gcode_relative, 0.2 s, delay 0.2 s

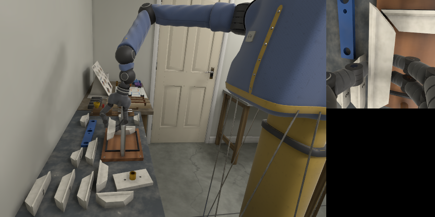R 687 -263 106, 26 0 -97, -97 2 -26, 28, tips 0 -26 176, 15 25 178, -15 25 178. Camera 671 725 551, -22 -92 -33, -97 20 9

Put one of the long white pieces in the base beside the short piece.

G91 G1 X-1.1 Y-0.1 Z-19.3 A0.0 B0.4 C0.2 S13.7
